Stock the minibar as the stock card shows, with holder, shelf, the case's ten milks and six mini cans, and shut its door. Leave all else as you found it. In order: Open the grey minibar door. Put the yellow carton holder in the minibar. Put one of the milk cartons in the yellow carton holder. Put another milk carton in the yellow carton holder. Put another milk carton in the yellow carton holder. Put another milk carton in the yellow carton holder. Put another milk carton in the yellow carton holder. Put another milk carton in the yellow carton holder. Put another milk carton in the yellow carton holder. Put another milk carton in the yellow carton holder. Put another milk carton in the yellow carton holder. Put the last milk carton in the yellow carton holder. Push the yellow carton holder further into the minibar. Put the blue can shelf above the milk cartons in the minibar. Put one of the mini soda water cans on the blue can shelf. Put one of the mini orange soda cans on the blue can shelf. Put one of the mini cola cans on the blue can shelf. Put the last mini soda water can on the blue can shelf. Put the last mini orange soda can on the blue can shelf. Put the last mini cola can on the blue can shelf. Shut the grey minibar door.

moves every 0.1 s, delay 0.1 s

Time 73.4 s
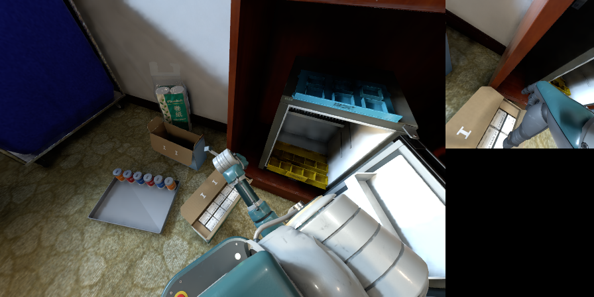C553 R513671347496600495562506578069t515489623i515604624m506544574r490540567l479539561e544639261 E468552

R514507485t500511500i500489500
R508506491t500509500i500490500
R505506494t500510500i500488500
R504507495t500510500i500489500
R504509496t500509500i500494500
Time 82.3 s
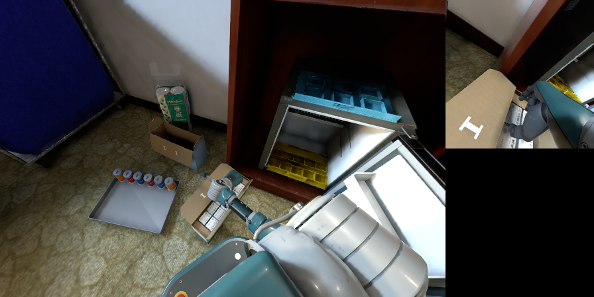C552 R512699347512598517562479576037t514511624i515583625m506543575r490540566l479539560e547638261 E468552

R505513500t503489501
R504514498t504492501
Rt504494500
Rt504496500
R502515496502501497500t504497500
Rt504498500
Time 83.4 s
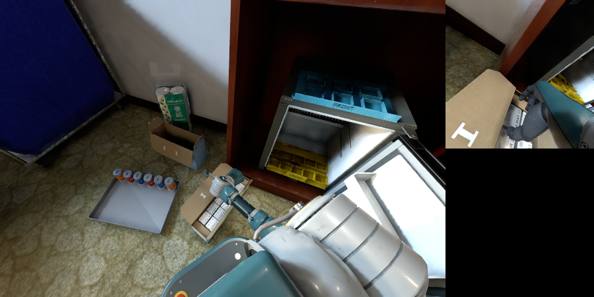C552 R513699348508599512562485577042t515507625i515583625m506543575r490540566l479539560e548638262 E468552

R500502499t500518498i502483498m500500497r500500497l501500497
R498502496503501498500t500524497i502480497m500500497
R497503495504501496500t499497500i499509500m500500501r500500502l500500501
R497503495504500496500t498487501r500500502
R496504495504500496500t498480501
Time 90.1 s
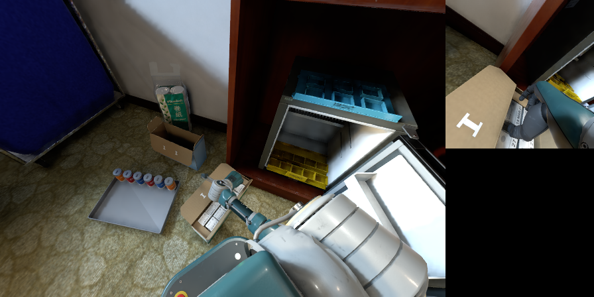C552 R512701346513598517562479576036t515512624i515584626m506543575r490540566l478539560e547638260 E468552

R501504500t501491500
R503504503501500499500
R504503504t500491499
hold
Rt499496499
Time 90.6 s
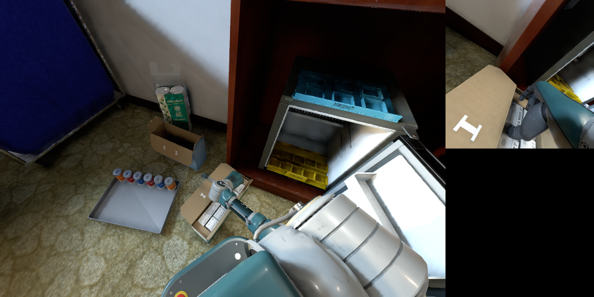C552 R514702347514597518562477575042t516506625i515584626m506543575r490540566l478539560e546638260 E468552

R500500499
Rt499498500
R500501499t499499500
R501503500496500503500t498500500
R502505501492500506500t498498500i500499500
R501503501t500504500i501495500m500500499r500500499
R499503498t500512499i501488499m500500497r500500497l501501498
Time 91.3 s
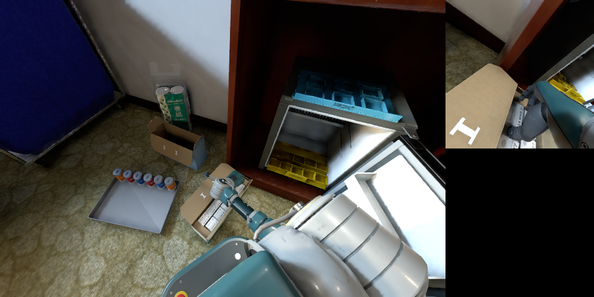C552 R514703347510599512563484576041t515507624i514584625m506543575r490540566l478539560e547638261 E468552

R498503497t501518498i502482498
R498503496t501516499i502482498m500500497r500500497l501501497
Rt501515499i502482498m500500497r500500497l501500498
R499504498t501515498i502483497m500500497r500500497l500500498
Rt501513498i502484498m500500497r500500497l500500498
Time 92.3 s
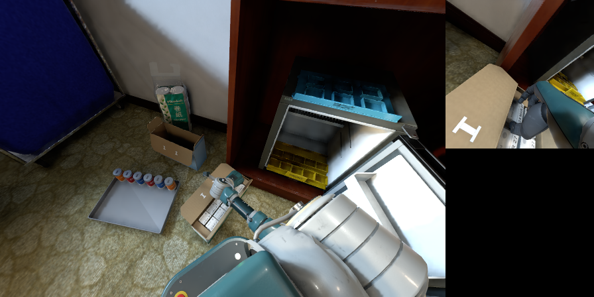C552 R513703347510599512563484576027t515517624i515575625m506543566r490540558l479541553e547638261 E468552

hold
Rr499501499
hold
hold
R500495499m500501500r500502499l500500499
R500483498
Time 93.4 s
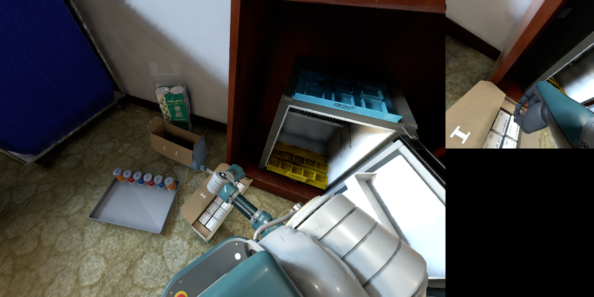C552 R512683345511598515562482576000t516540620i517552621m506545563r490543556l478542551e550638259 E468552

Rr500498509
Rm500500502r500500502l500500502
R500502500499500501500t500497500i500503500m500500501
R500510500495500504500t500493500i500507500
R501518500492500507500t500498500i500502500
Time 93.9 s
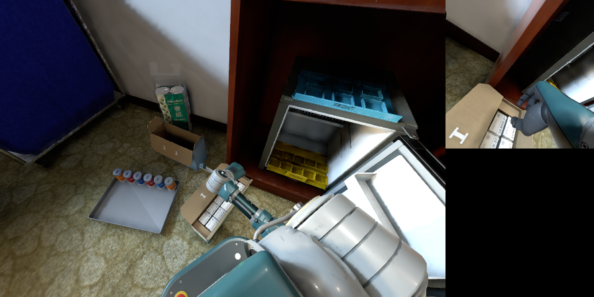C552 R512681345511599513562483576014t515526624i515568626m507543574r490540566l478539559e550637260 E468552

R501521500491500508500t500494500i500506500
R501521500490500508500t500498500i500501500
R500520501490499508500
R500517501491499507500
R501509501
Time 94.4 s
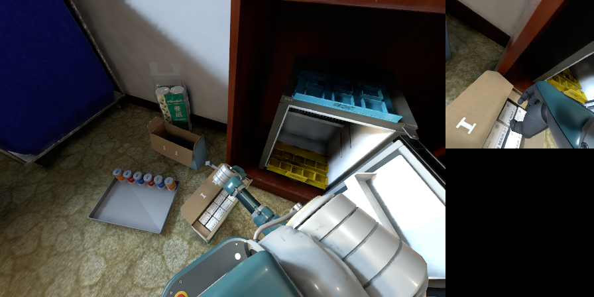C552 R512692344496600495563507578022t515521624i515572626m507543574r490540566l478539559e550638261 E468552

R500502500
hold
R500500499
hold
hold
R500500500
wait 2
R501508500500501500500
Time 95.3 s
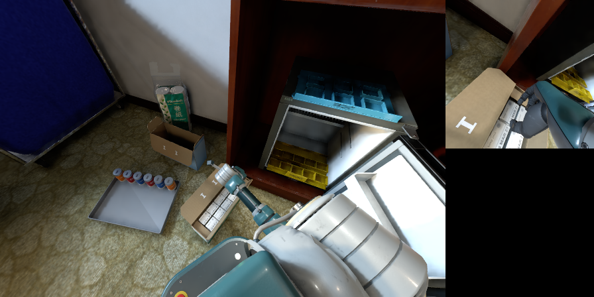C552 R512694344494600493562510578022t515521624i515572626m507543574r490540566l478539559e550638261 E468552

R501516500
R500516499
R499511499
R500505500
Ri500501500
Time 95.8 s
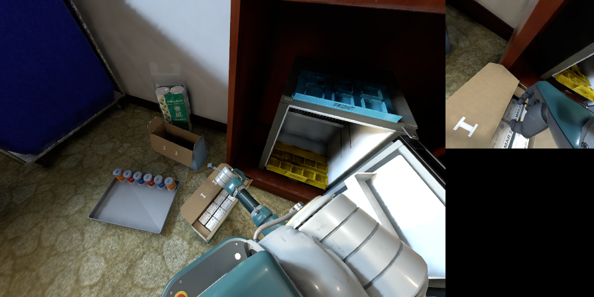C552 R512700345494600493563509577021t515521624i515571625m507543574r490540566l478539559e548638262 E468552

R502503501i500502500
R503502503500500500500
R502502502i499504501
R501502500501500499500e502499502
R500504498507500494500i499504501e500500498
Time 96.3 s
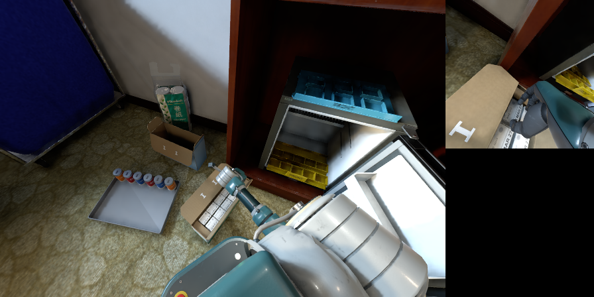C552 R513700346494600494563508577021t515521624i515571625m507543574r490540566l478539559e548638262 E468552

R499506496512500490500i500504500e496502493
R497504494513500490500i500503500e494503491
R498501495511500491500t500498500i500505500e494502494
R499499498506500495500t500491500i500508500
R500499501t500486500i500508500
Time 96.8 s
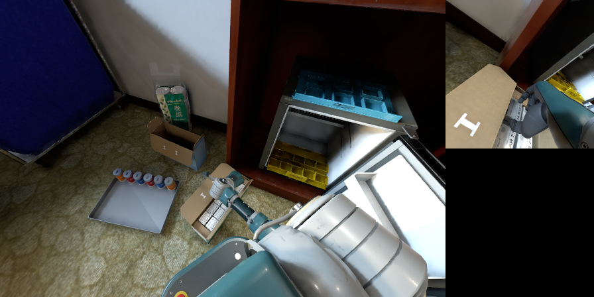C552 R513701345510599513563484576024t515521624i515577625m507543574r490540566l478539559e547638259 E468552

R501500502t500485500
R502500501499500500500t500486500i500502500
R501500501t501488500
R501501500
R499502498501500499500
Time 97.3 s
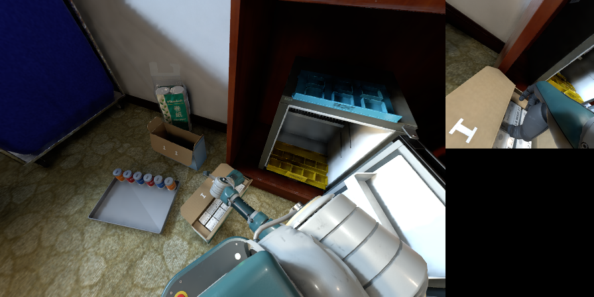C552 R514700347510599512563484576039t515510624i515583625m507543574r490540566l478539559e547638260 E468552

R497503495502500499500
R495504493503500498500
R495506493503500497500
R495505493503500497500e498501500
R495505493503500498500e501500502
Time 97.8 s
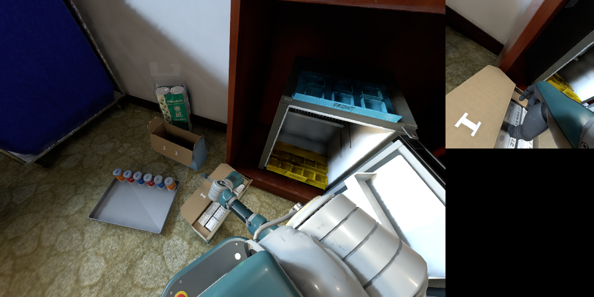C552 R513701345513598516562479575037t515511624i515583625m507543574r490540566l478539559e546639259 E468552

R496505494502500498500
hold
Rt501487499
Rt501486499
Rt501485499
Rt501483500
R500504499500500500500t501482500
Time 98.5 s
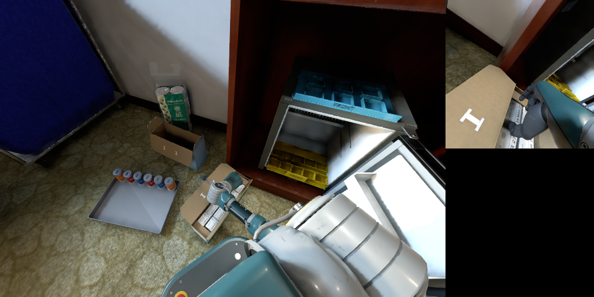C552 R512701345515597518562476575033t515515624i515583625m507543574r490540566l478539559e546638260 E468552

R502504501499500500500
R503504502499500500500t501483499
R503504502
R502504501499500501500
R501506500498500502500t501491499
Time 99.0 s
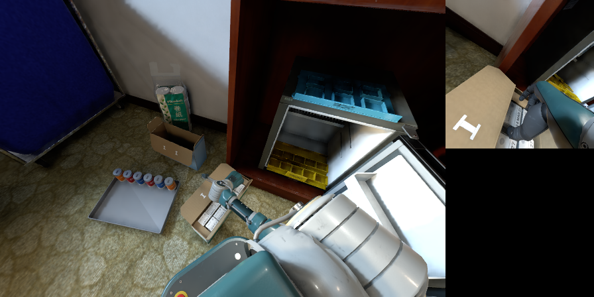C552 R513701347514597517562478575042t515506625i515583625m507543574r490540566l478539559e547638261 E468552

R501506500497500502500t500493499
R501506499497500502500t500495499
R500505498t500497499
Rt500494499i500497500
R499504497t500503500i501495500
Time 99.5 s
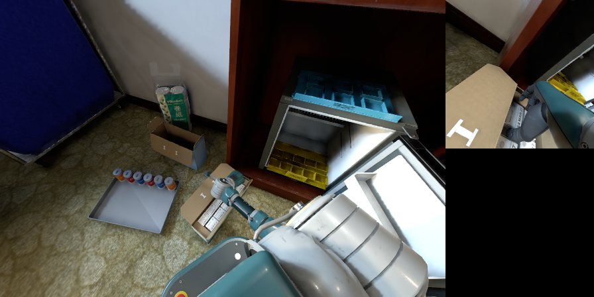C552 R514703347510599513563483576044t515504624i515584625m507543574r490540566l478539559e548638261 E468552

R498503496501500499500t500510500i501488499m500500497r500500497l501501498
R497503495501500498500t500518500i502482498
R498504495m500500497r500500497l501501497
R498504496501500499500t501513499i502485498m500500497r500500497l501500498
R498504496t501509499i502488498m500500497l500500498
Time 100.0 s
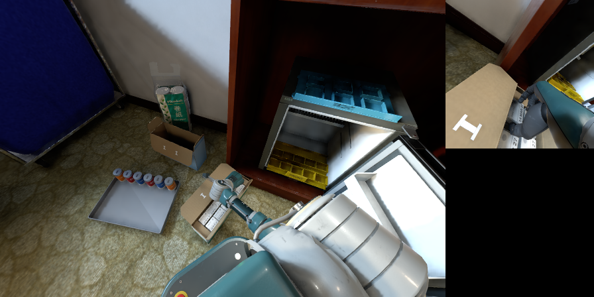C552 R513703346512598515563480575028t515516625i515575625m507543571r490540563l479540557e547638261 E468552

R499504496t501517497i502479496m500500497r500500497l500500498
Rt501518496i502477495m500500497r500500497l500500498
Rt501519496i502475494m500500497l500501498
hold
Ri503475494m500500497r500501498l500501498
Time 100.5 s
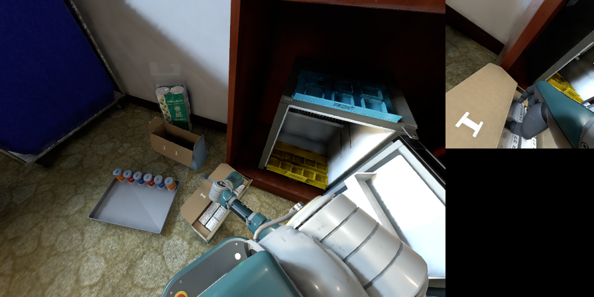C552 R513703346513598516562479575027t515518624i515576625m507543566r490540559l479540553e547638260 E468552

R500504497499500500500
hold
Rm500501499r500501499l500501499
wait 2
R500500498m500501499r499501499
R500496498
R500490498
R500482499
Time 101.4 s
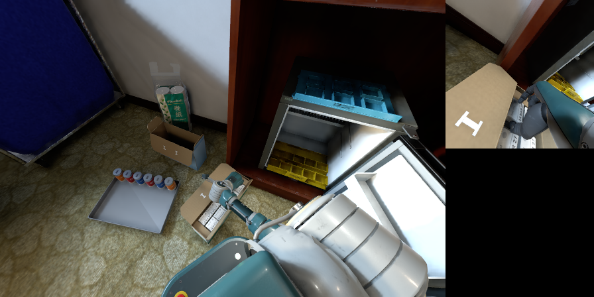C553 R513703345513598516562480576027t516517624i515575625m507545563r490542556l478542551e547638260 E468552

R499473498501500499500e507498499
R498465498502500498500e508498499
R498462497502500498500t499521496r500501500
R498463497502500498500
R499463497503499498500
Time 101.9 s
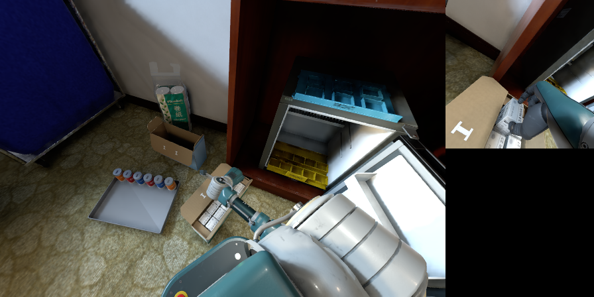C553 R512688344514597518562477575028t516516624i515574625m507545562r490542556l478542551e550638259 E468552

R499463497503499498500
R498463497502500498500e503499503
R497466496502500498500e502499504
R493480486e500500495
R490496475e498502486
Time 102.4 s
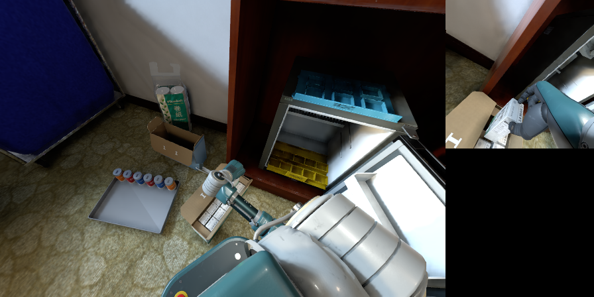C553 R511669343517596522560472575028t516516624i515574625m507545562r490543556l478542551e551637259 E468552

R488504470e497502482
R488505471e497501482
R492508482e499500488
R498512493
R500508499
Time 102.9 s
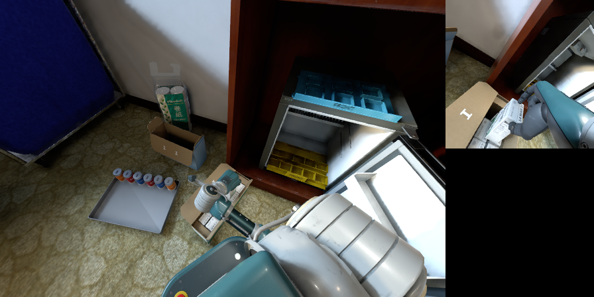C552 R506670330518596523560471575028t515516624i515574625m507545562r490543556l478542551e550638251 E468552

R500502500t500516497i502482496
Rt500505499i501494499
Rt500499500i500501500
Rt500498500
Rt500498500i500502500
Rt500497500i500502500
Rt500495500i500507500m500499502r500499501l500499501
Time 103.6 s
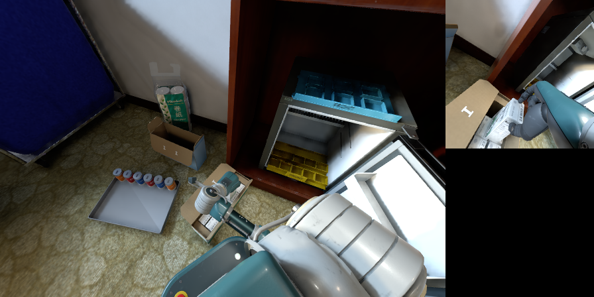C552 R506672330518596523560471574031t515514624i515576625m507545562r490543556l478542551e550638251 E468552

Rt500493500i500512500m500499506r500500503l500500503
Ri500513500m500498507r500499504l500499504
Ri500507500m500499507r500497504l501497504
Rt500499500i501500500m500500506r500498506l501498505
Ri500497500
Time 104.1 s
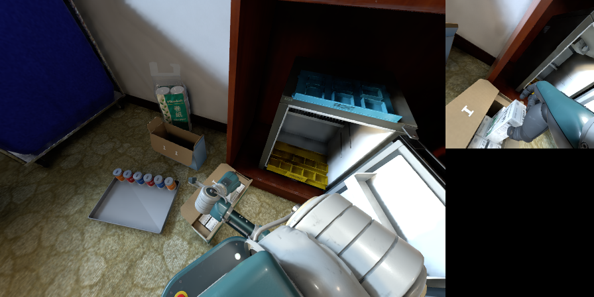C552 R506672330518596522560471575044t515507624i515589625m507543570r490541561l478539556e550638251 E468552

hold
Rm500500501r500500502l500500502
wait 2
R500498500r500500501
R500486500
R500475501498500502500t500503500i500497500m500500501
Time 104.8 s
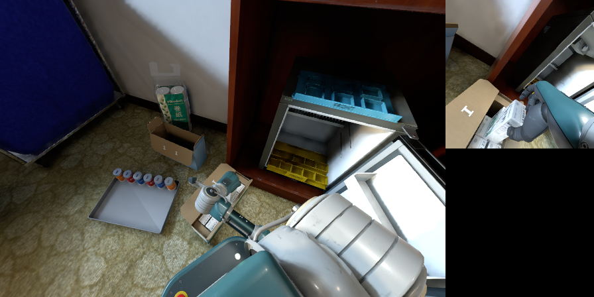C552 R506672330518596522560471575043t515507624i515586625m507543574r490540566l478539560e550638251 E468552

R504475503488501510500
R507481505478500516500t501510500i501490500m500500499r500500498l501500498e495501512
R505488504483499512500t500501500i500499500m499500500r501500500l501500500
R501495501494499505500t500508500i500491500m500500499r500500499l501500499
Rt500498500i500503500m500500501r500500501l500500501
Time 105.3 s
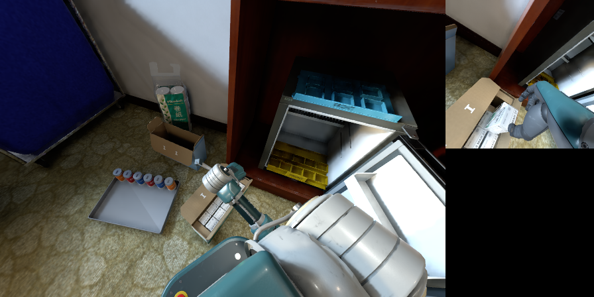C552 R507662331501600501563499578033t515513624i515579625m506543574r490540565l479539559e548638255 E468552

Ri500502500
hold
R499499500
B500500498
R498500500 B500501497
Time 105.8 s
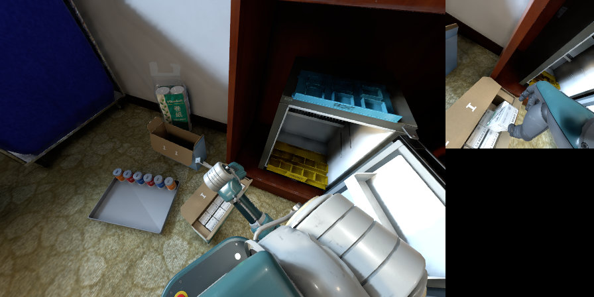C552 R507662331500600500563500578036t515512624i515582625m506543575r490540566l479539560e548638255 E468552

R497500500500499500500 B500501495
R497499501 B500501495
R497499501500499500500 B500502493
R495500501500498500500 B500502492
R494500501 B500502491
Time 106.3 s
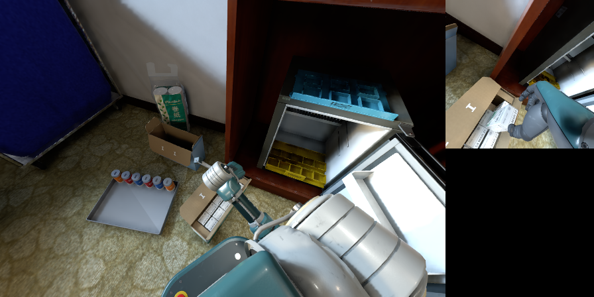C552 R506662331500600500562500579036t515512624i515582625m506543575r490540566l479539560e547638255 E468552

R494499501500498500500 B500502491
R494499501500498500500 B500503489
R493500501501498500500 B500503488
R492500501501497500500 B500503487
R492500501500497500500 B500503486
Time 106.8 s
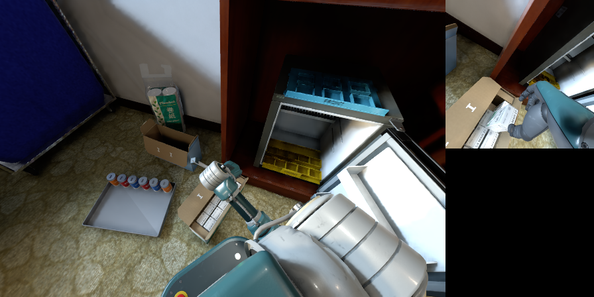C552 R503662332500600500559500581036t515512624i515582625m506543575r490540566l479539560e546639257 E468552

R492499501500497500500 B500504484
R490499501500497500500 B500504484
R489499501500497500500 B500504483
R489500501500496500500 B500504482
R490500501500496500500 B500504481
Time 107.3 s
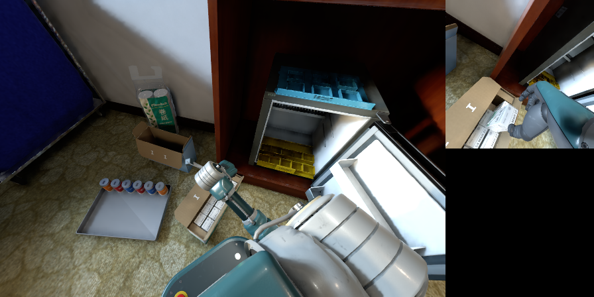C552 R498662333500600500554500584036t515512624i515582625m506543575r490540566l479539560e544639259 E468552

R489499501500496500500 B500505481
R488499501500496500500 B500505480
R487499500500496500500 B500505479
R488500500501496500500 B500505478
R487500500501496500500 B500505478
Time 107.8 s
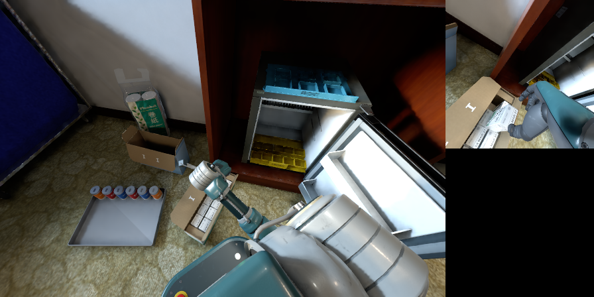C552 R491662334500600500547500588036t515512624i515582625m506543575r490540566l479539560e541639261 E468552

R487499500500496500500e497500507 B500505477
R486499500500495501500 B500505477
R486500500500495500500 B500506476
R486500499500495500500 B500506476
R486499499500495500500 B500506476
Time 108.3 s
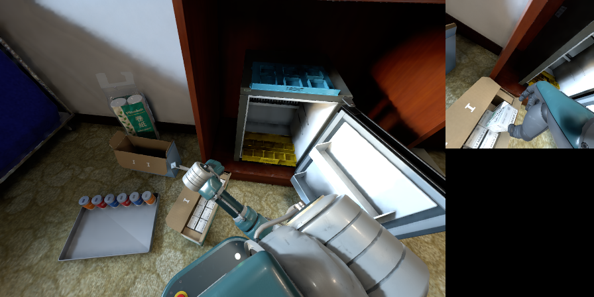C552 R484662334500600500539500592036t515512624i515582625m506543575r490540566l479539560e538639264 E468552

R486499499500495500500 B500506476
R485499498500495500500 B501506475
R485500498500495501500 B501506475
R485500498500495501500 B500505475
R486499498500495500500 B500505475
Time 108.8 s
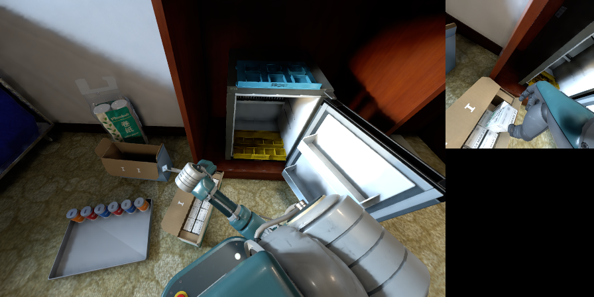C552 R476662334500600500531500595036t515512624i515582625m506543575r490540566l479539560e535639265 E468552

R486499497501496500500 B500506475
R486500497501496500500 B500506475
R486500497500495500500 B500506476
R486499497500495500500 B500506476
R486499496500495500500 B500506476
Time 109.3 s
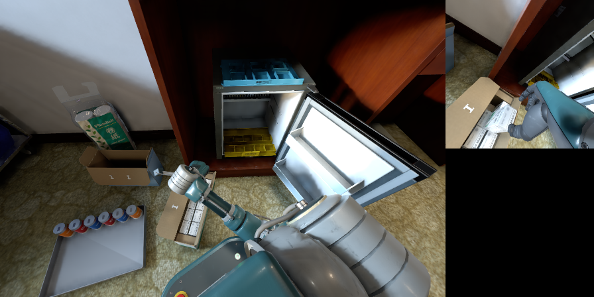C552 R469662332500600500522500598036t515512624i515582625m506543575r490540566l479539560e531639267 E468552

R486499496500495500500 B500505476
R487500496500495500500e496499505 B500505476
R487500496500496500500 B500505477
R488499496500496500500 B500506478
R488499496500496500500 B500506478
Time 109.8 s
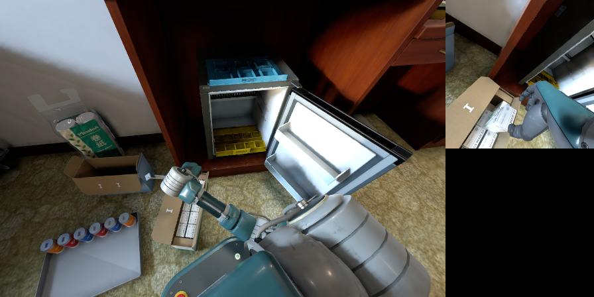C552 R461662331500600500513500599036t515512624i515582625m506543575r490540566l479539560e528639268 E468552

R488500495500496500500 B500505478
R488500495500496501500 B500504479
R489499496500496501500 B500504480
R490499496500496500500 B500505481
R490500495501496500500 B500505482
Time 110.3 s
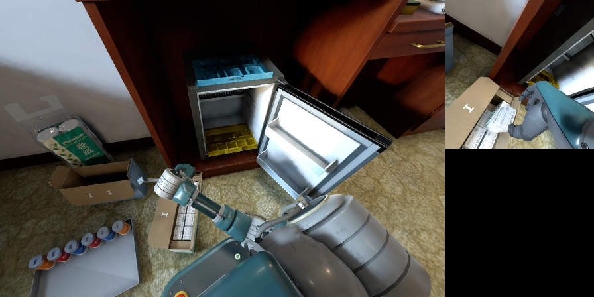C552 R455662329500600500506500600036t515512624i515582625m506543575r490540566l479539560e525639269 E468552

R490500495501496500500 B500504483
R491500496500497500500 B500504483
R491499496500497500500 B500504484
R492499496500497500500 B500503485
R493499496500497500500 B500503486
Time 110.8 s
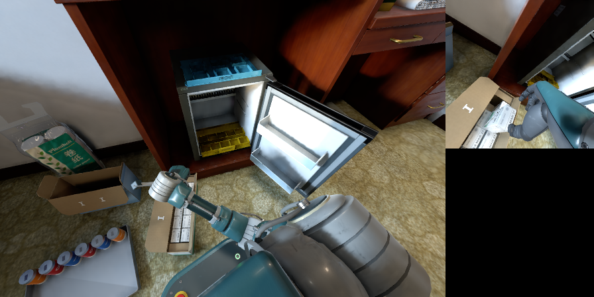C552 R450662326500600500499500600036t515512624i515582625m506543575r490540566l479539560e523638269 E468552

R494500496500497500500 B500503487
R494500496500498500500 B500503488
R494500497500498500500 B500503489
R495500497 B500502491
R496500497500499500500 B500502492
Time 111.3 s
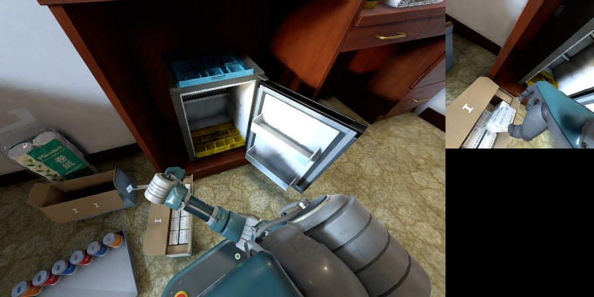C552 R446662325500600500494500600036t515512624i515582625m506543575r490540566l479539560e521638269 E468552

R496499498500498500500 B500502493
R496499498 B500501494
B500501495
R499500499 B500501496
R498499499 B500501497
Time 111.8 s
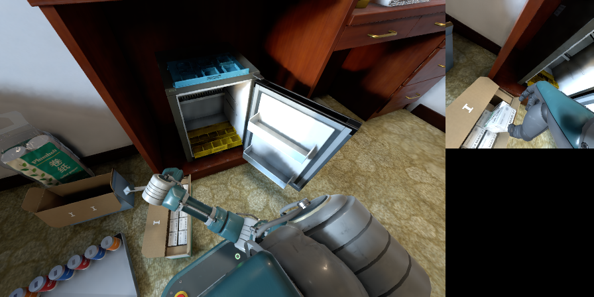C552 R444662324500600500492500600036t515512624i515582625m506543575r490540566l479539560e520638269 E468552

R498499499500499500500
hold
hold
hold
Rt500497501i501504501m500500504
Rt500490501i503511501m499503520
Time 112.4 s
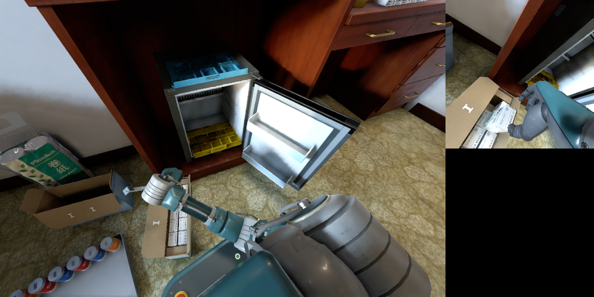C552 R444662324500600500491500600036t515512624i515582625m506543575r490540566l479539560e520638269 E468552

Rt500485500i505516500m498525542
Rt500483499i506519498m499549544
Rt500485498i506513498m501558530
Ri504507498m502541510
Rm501520501
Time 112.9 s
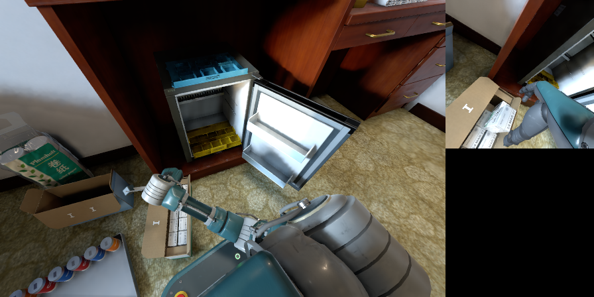C552 R444662324500600500491500600094t515490624i523604625m505594626r490540566l479539560e520638269 E468552

hold
R500500499500498500500t500502501i500498501m500500499
R500500499502489502500t500503501i500496502m500498500e521499515
R501500498504480505500t500508502i500491502m500495500r500500498l500500498e539496529
R502501497505475506500t500504501i500496501r499500500l501500500
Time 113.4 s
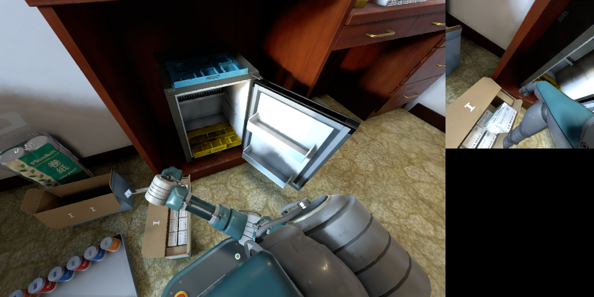C552 R444662324498600502480498598096t515490624i524603625m506604625r490540566l479539560e524638272 E468552

R502501497504474506500t500505501i500498500r500500499l500500499
R502501497504474506500t500500499i500501499m500498500r500500501l500500501e540490518
R502500498505474506500t500501500
R502500498505474507500t500508501i500496500m500495500r500500499l500500499
R501501498504473507500t500503500r500500501l501500500
